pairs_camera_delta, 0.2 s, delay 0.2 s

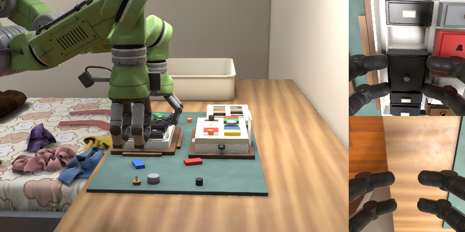R -74 54 861, 2 96 27, 8 -27 96, 24, tips 18 -20 130, 18 20 130, -18 20 131, -18 -20 131. L -46 28 1307, 2 96 27, -100 0 8, 38, tips 18 28 130, 18 -27 130, -18 -27 130, -18 27 130. Base. Camera 430, -2 -96 -27

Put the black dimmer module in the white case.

R: position x=+0 y=+0 z=+0 grip=+1 thumb thumb_x=+0 thumb_y=+0 thumb_z=+0 index index_x=+0 index_y=+0 index_z=+0 middle middle_x=+0 middle_y=+0 middle_z=+0 ring ring_x=+0 ring_y=+0 ring_z=+0 | L: position x=+0 y=+0 z=-1 rotation rx=+0.0 ry=+0.0 rz=+0.0 grip=+8 thumb thumb_x=+0 thumb_y=+4 thumb_z=+0 index index_x=+0 index_y=-4 index_z=+0 middle middle_x=+0 middle_y=-4 middle_z=+0 ring ring_x=+0 ring_y=+4 ring_z=+0 | base forward=+0 left=+0 turn_left=+0.0
